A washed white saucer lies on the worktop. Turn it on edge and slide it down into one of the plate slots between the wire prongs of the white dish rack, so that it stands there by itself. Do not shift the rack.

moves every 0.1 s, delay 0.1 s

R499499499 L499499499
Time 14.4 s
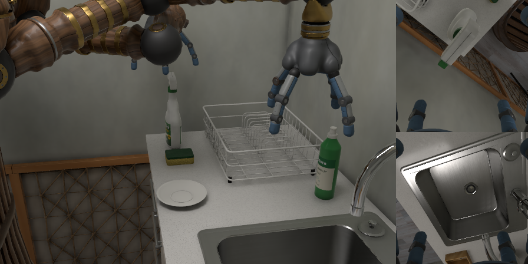C523 R565583477503600503561501421195t500390679i609500679m500609679r391500679e471520524 L472588617505600496510495401195t500610679i610500679m500390679r390500679e476552522

R499497499 L499497499
R499493499e503496497 L499493500e500495501
R498487500e503490498 L498487500e500489501
R498481500e504485498 L498481500e500484501
R498477499e504481497 L498477499e500480500
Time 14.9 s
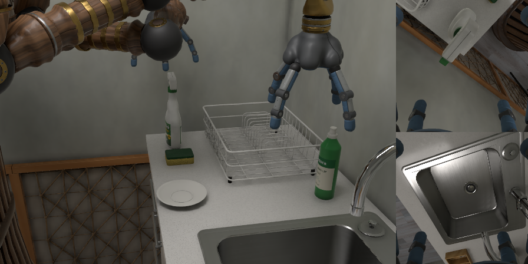C523 R565579477503600503561501421195t500390679i609500679m500609679r391500679e471517524 L472584617505600496510495401195t500610679i610500679m500390679r390500679e476549522

R499473499e504478496 L499473499e500477501
R499474499e504479496 L499474499e500478501
R499477499e504481497 L499477500e500480501
R499478499e504481497 L499478500e500480501
R499477500e504480497 L499478500e500480501
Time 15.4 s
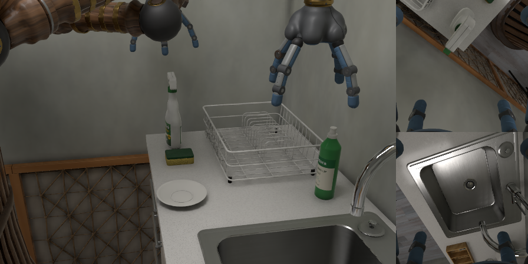C523 R565566477503600503561501421195t500390679i609500679m500609679r391500679e471505524 L472571617505600496510495401195t500610679i610500679m500390679r390500679e476536522

R498478500e503481497 L498478499e500480500
R498481499e503484497 L498480499e500483500
R498482499e504486497 L498482499e500485501
R499482499e504486498 L499483500e500485501
R499481499e504483498 L499481500e500483501
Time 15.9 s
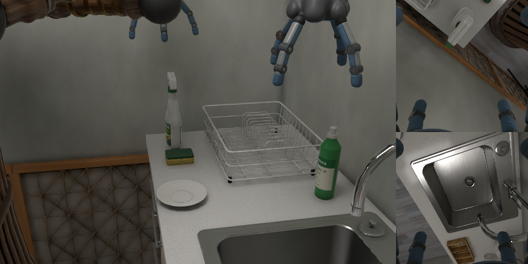C523 R565555477503600503561501421195t500390679i609500679m500609679r391500679e470494524 L472560617505600496510495401195t500610679i610500679m500390679r390500679e476525522

R498478499e504480497 L499478499e500480500
R498477500e504481497 L498477499e500480500
R498478500e504482497 L498477499e500480501
R498481499e504483497 L498480500e500482501
R499485499e504486498 L499486500e500486500
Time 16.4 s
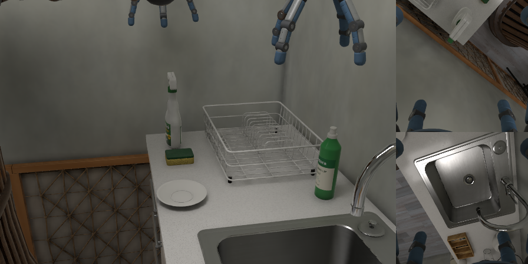C523 R565543477503600503561501421195t500390679i609500679m500609679r391500679e470482524 L472548617505600496510495401195t500610679i610500679m500390679r390500679e476514522

R499492499e504492498 L499492499e501492500
L499497499
hold
hold
hold
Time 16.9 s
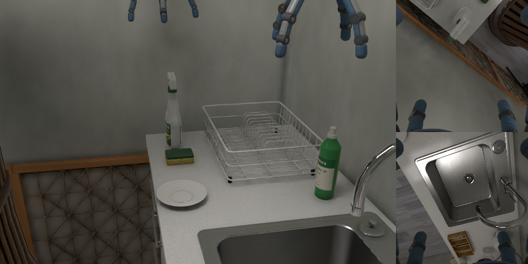C523 R565541477502600503561501421195t500390679i609500679m500609679r391500679e471477524 L472546617505600496510495401195t500610679i610500679m500390679r390500679e476509522

hold
L498502494501504498500
L499505487502509496500
L500509480502513496500
L500512475503516495500
L501516470504520494500e479507463
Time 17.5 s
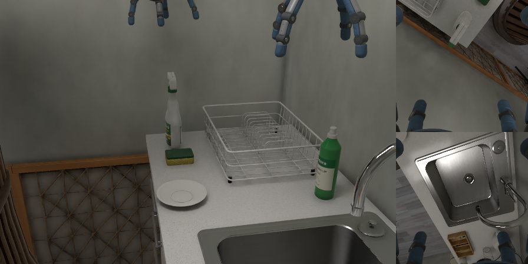C523 R565541477503600503561501421195t500390679i609500679m500609679r391500679e470477524 L472549612509600497497497400195t500610679i610500679m500390679r390500679e473511516

L501518466504523493500e475505460
L501520464504525494500e472510459
L501521465505525495500
L501522465505524496500e467515462
L502524465505524496500e465515465
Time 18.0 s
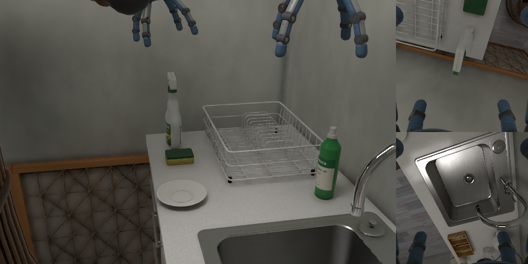C523 R565541476503600503561501421195t500390679i609500679m500609679r391500679e471477524 L474559594520598499455508411195t500610679i610500679m500390679r390500679e459517494

L502524464505525496500e462517465
L501525464506525497500e459516468
L501526464506525498500e458519471
L502527464506524499500e457521475
L502529465506524499500e457517478
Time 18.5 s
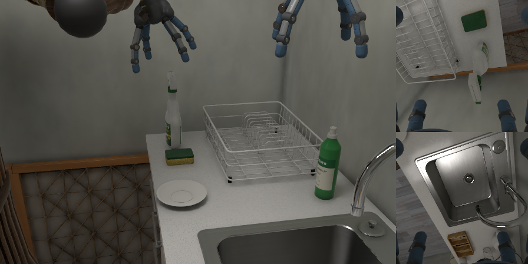C523 R565541476502600503561501421195t500390679i609500679m500609679r391500679e471477524 L476574574525597499420520443195t500610679i610500679m500390679r390500679e436527475

L502531465505525500500e459520482
L502532465505525500500e459527487
L502534465505525501500e459530491
L502536465505525502500e460530494
L502538465505525503500e463529498
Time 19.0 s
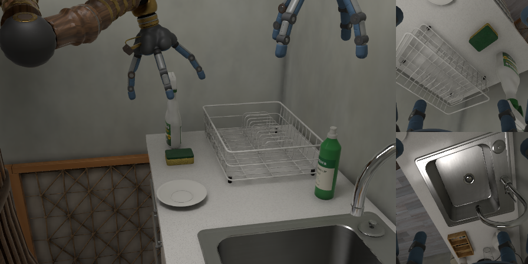C523 R565541476502600503561501421195t500390679i609500679m500609679r391500679e471477524 L478592554524597499403524489195t500610679i610500679m500390679r390500679e411540465

L502541466505524504500e468528502
L503544467505524505500e472528505
L503547469504524506500e480527508
L502549471504522507500e486525510
L502551474504519509500e493524511
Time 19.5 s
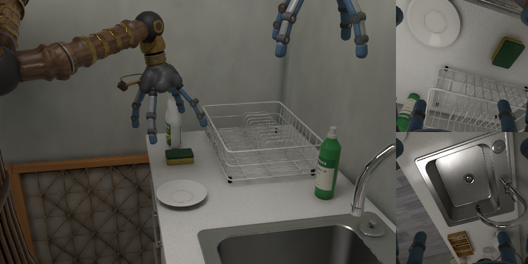C523 R565541476503600503561501421195t500390679i609500679m500609679r391500679e471477524 L480616535514599500408514536195t500610679i610500679m500390679r390500679e392556466

L502551479504517510500e501522512
L501545485503513509500
L501537490502509508500
L500527494501505506500
L499518498501503504500
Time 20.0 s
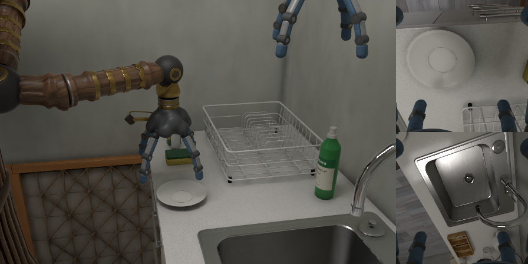C523 R565541476503600503561501421195t500390679i609500679m500609679r391500679e471478524 L481642524497600505422495562195t500610679i610500679m500390679r390500679e390567472

L499508500501501502500
L499502501
hold
hold
hold
hold
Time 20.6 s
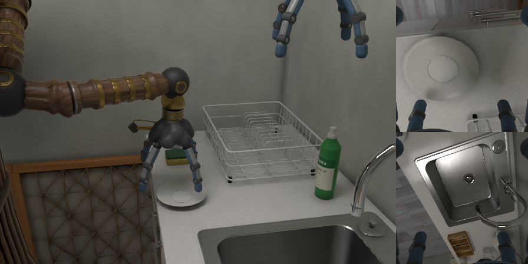C523 R565541476503600503561501421195t500390679i609500679m500609679r391500679e471478524 L481647524493600507423490563195t500610679i610500679m500390679r390500679e392569474

L498499501
L498498501
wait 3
Li502500499r498500499
Li512500495r488500495
Li521500490r479500490
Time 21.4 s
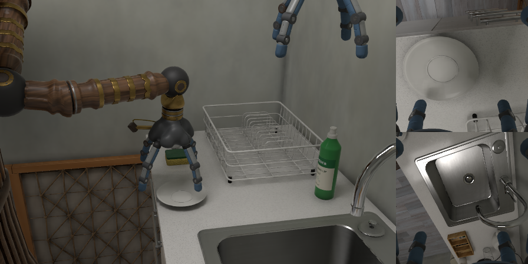C523 R565541476503600503561501421195t500390679i609500679m500609679r391500679e471478524 L481647524493600507423490563195t500610679i611500678m500390679r389500678e391569474

Li525500486r475500486
Li518500489r482500489
Li514500490r486500490
Li510500492r490500492
hold
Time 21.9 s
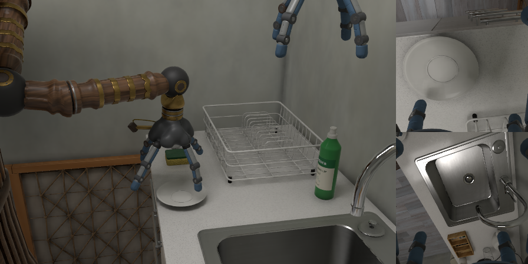C523 R565541476503600503561501421195t500390679i609500679m500609679r391500679e471478524 L481647524493600507423490563195t500610679i641500662m500390679r359500662e391569474

hold
L498505500
L498510499
L498511500
L499511501
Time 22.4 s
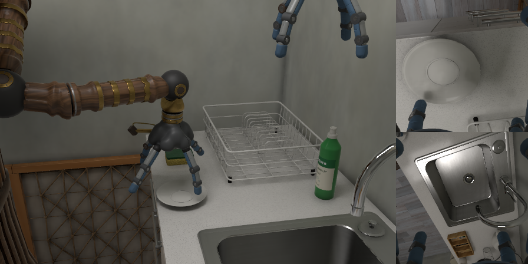C523 R565541476503600503561501421195t500390679i609500679m500609679r391500679e471478524 L480650523493600507423490563195t500610679i646500658m500390679r354500658e391570474

L499512501e505502503
L499512500
L499511500
L498509501
L498507501
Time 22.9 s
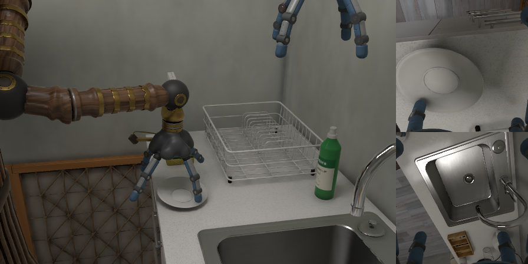C523 R565541476503600503561501421195t500390679i609500679m500609679r391500679e471477524 L480656524493600506423491563195t500610679i646500658m500389678r354500658e391572475

L499506501
Lm500502501
hold
Lm500503501
hold
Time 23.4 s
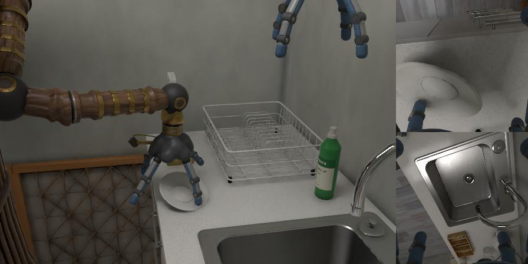C523 R565541476503600503561501421195t500390679i609500679m500609679r391500679e471477524 L480658524493600506423491563195t500610679i646500658m500389678r354500658e391573476

Lt500494500
Lt500481505
Lt500458508
Lt500461507
Lt500463502
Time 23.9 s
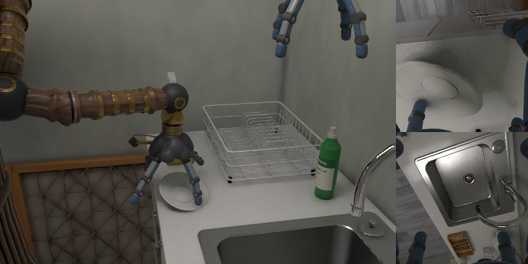C523 R565541476503600503561501421195t500390679i609500679m500609679r391500679e471477524 L481658524493600506423491563169t500578686i646500658m500389678r354500658e391573476

Lt500465499
Lt500468497
Lt500472496
Lt500472493
hold
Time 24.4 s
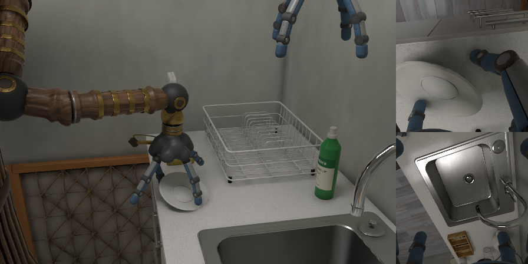C523 R565541476503600503561501421195t500390679i609500679m500609679r391500679e471477524 L481658524493600506423491563116t500525684i646500658m500389678r354500658e391573476

hold
hold
hold
L499499501498500498500t500505500m500507501
L499498501495500494500m500512501
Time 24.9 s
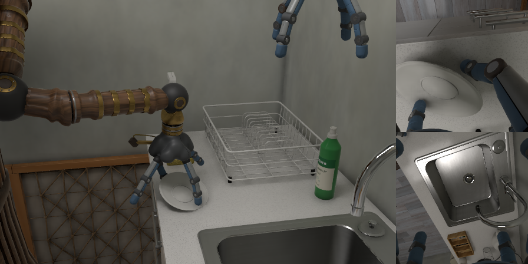C523 R565541476503600503561501421195t500390679i609500679m500609679r391500679e471477524 L481658524494600506423492564101t500510679i646500658m500390678r354500658e391573476

L498498501494500492500m500513500
L498497501493500492500m500511500
L498497500493500492500m500510499
L499497501493500492500m500511500
R499499501 L499497501493500492500m500511500e496499499
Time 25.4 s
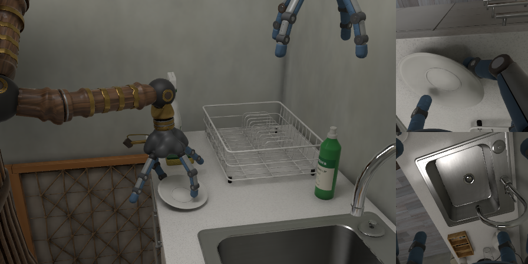C523 R565541476503600503561501421195t500390679i609500679m500609679r391500679e471477524 L481657523508599493423511563086t500515679i646500658m500409679r354500658e386573476

L499497501493500491500m500512500e501491494
L498498501493500491500m500512500e505486491
L498498501493500492500m500512500e504490494
L498498501493500492500m500512500e506491495
L498498501493500491500m500512500e509489494
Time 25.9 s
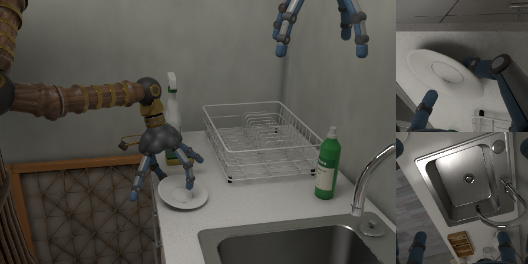C523 R565541476503600503561501421195t500390679i609500679m500609679r391500679e471477524 L481656523524595480427531561068t500515679i646500658m500427679r354500658e384569473

L498498501493500491500m500512500
L498497501493500492500m500512500e502501501
L497498502493500492500m500512500e508497499
L497498502493500492500m500512500e514492497
L498498501493500492500m500512500
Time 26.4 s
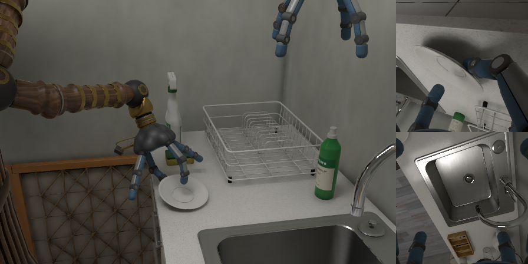C523 R565541476503600503561501421195t500390679i609500679m500609679r391500679e471477524 L481655523539587468434550555050t500516679i646500658m500446679r354500658e386566471

L499498501493500492500m500512500
L498499501494500493500m500512500e503507505
L498499501495500494500m500513500
L498499501495500494500m500513500
L498499501495500495500m500513499
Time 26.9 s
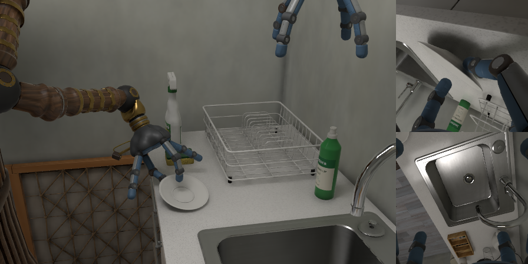C523 R565541476503600503561501421195t500390679i609500679m500609679r391500679e471477524 L481654523550577459441564549031t500516679i646500658m500464679r354500658e388567472

L499499501496500496500m500513499
L499499501497500496500m500513500
L498499501498500497500t500498499m500506500
L498500500498500498500t500489494i497500503m500510493r503500503
L499499500499500498500t500480488i492500506m500520484r508500506
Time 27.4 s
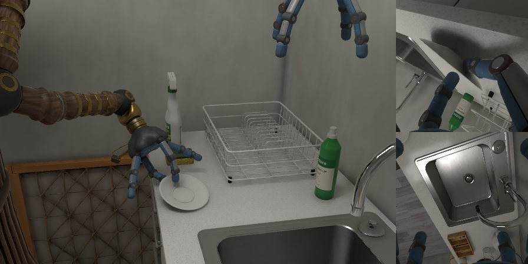C523 R565541476503600503561501421195t500390679i609500679m500609679r391500679e471477524 L481653523555570455446571545014t500515679i646500658m500481679r354500658e387569473

Lt500479486m500524481
Lt500485489i492500506r508500506
Lt500484489i492500506m500520486r508500506
Li492500505r508500505
Li492500505r508500505
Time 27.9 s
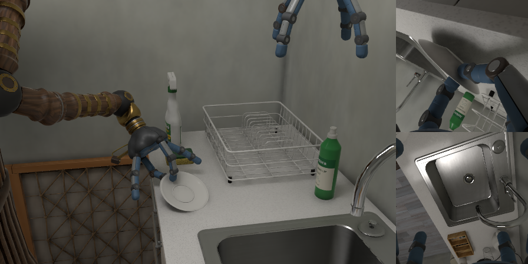C523 R565541476503600503561501421195t500390679i609500679m500609679r391500679e471477524 L481653523556570454447572545000t500504674i633500667m500488672r367500667e387570473

L499498500i492500505m500521485r508500505
L500497500i492500505r508500505
L500496500i491500505r509500505
L499492500502500502500i492500504r508500504
L499485500504500505500
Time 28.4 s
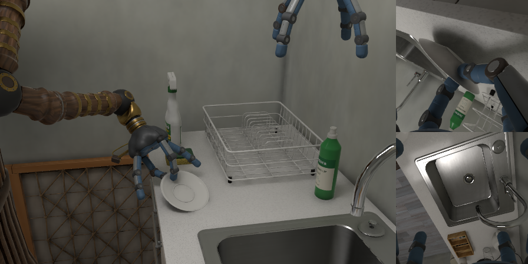C523 R565541476503600503561501421195t500390679i609500679m500609679r391500679e471477524 L482652523555570455446571545000t500504674i620500675m500488672r380500675e387569473

L500476500507500508500e504483490
L501468500510501510500e504479488
L502458500513501511500e501475486
L504450502516501511500e501473486
L508444504517503509500e503475488
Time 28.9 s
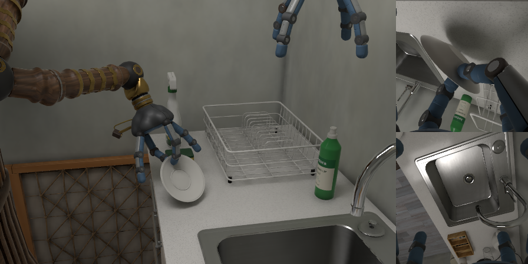C523 R565541476503600503561501421195t500390679i609500679m500609679r391500679e471478524 L482636523541586469436551557000t500504674i617500677m500488673r383500677e387559467

L511441507518504508500e508479492
L516442512519505506500e513485496
L522445516518506504500e520491499
L528450520517507503500e530496504
L532455525517508502500e537498508
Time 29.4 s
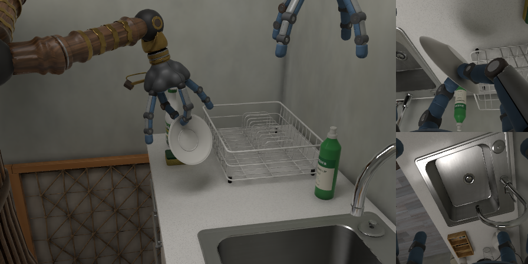C523 R565541476503600503561501421195t500390679i609500679m500609679r391500679e471477524 L491606530529596497438521575000t500504674i617500677m500488673r383500677e391549463

L537463529516509502500e543500512
L541470532514509503500e548501515
L543477534513508503500e551500519
L544483535512508503500e550500522
L545488535511508504500e549501526
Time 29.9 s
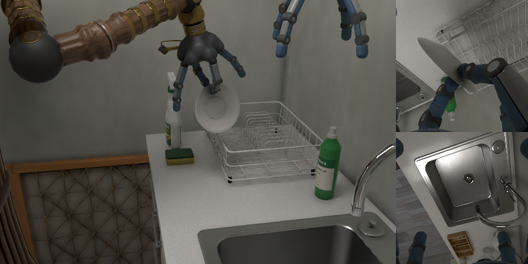C523 R565541476503600503561501421195t500390679i609500679m500609679r391500679e471477524 L513589547523595519451494587000t500504674i617500677m500488672r383500677e415548470

L546492536511507504500e548501529
L546498537511507504500e545501531
L546503536510507504500e543502533
L546508535509507504500e541503536
L545513535508506504500e538504538
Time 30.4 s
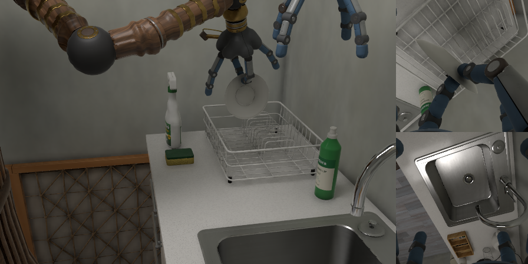C523 R565541476503600503561501421195t500390679i609500679m500609679r391500679e471477524 L539588568516592536465471589000t500504674i617500677m500488672r383500677e440548485

L541518532507506503500e533504537
L535522528506505503500e528506536
L528523521505504502500e521506531
L521522516504503501500
L514519510503502500500
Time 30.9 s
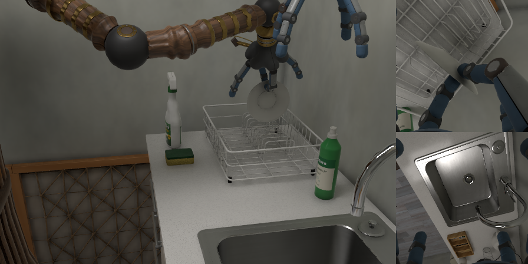C523 R565541477503600503561501421195t500390679i609500679m500609679r391500679e470477524 L559599584511588546475458587000t500504674i617500677m500488672r383500677e457550504

L508515506502501500500
L504508502
hold
hold
hold
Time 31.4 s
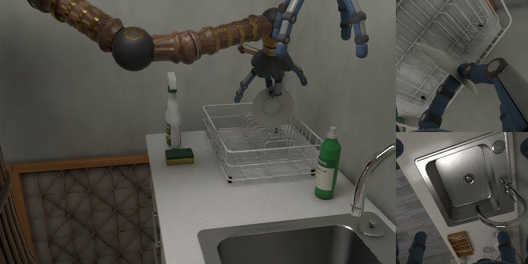C523 R565541477503600503561501421195t500390679i609500679m500609679r391500679e470477524 L563604587511587548477455586000t500504674i617500677m500489672r383500677e459552510

hold
hold
L499501502502499500500
L499503504505499500500
L499504504507499501500
